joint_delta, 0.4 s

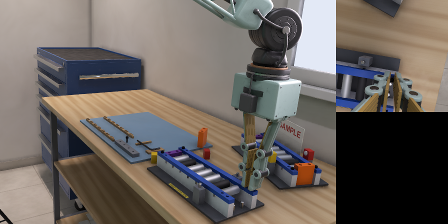R joints 27 77 40 0 63 151, 994 -487 79, 0 1 -100, 3 -100 -1, 8. Torso joints 264. Base. Camera 421 -951 429, 55 79 -27, 83 -56 6

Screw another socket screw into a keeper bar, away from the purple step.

R500501499501500672510 B500500500
